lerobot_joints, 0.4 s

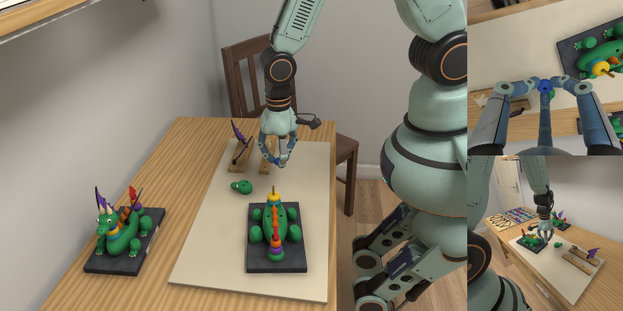R joints -16 20 129 -4 24 -29, 341 105 131, -1 1 -100, 67 74 0, 20, tips 0 -18 146, 15 8 146, -16 9 146. Torso joints 281. Base. Camera 243 934 684, 22 -81 -54, -98 -20 -8
{"j1.pos": -15.9, "j2.pos": 19.9, "j3.pos": 128.8, "j4.pos": -3.6, "j5.pos": 24.3, "j6.pos": -29.0, "grip.pos": 14, "thumb_x.pos": 0.0, "thumb_y.pos": -17.5, "thumb_z.pos": 145.7, "index_x.pos": 15.1, "index_y.pos": 8.4, "index_z.pos": 145.9, "middle_x.pos": -16.5, "middle_y.pos": 9.4, "middle_z.pos": 146.2, "t1.pos": 280.9, "forward.pos": 0.0, "left.pos": 0.0, "turn_left.pos": 0.0}

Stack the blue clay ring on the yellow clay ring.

{"j1.pos": -29.0, "j2.pos": 20.5, "j3.pos": 122.0, "j4.pos": -7.0, "j5.pos": 30.7, "j6.pos": -30.9, "grip.pos": 3, "thumb_x.pos": 0.0, "thumb_y.pos": -6.1, "thumb_z.pos": 140.1, "index_x.pos": 0.2, "index_y.pos": 0.3, "index_z.pos": 137.2, "middle_x.pos": -0.5, "middle_y.pos": 0.7, "middle_z.pos": 137.4, "t1.pos": 280.8, "forward.pos": -0.2, "left.pos": 0.1, "turn_left.pos": 0.0}
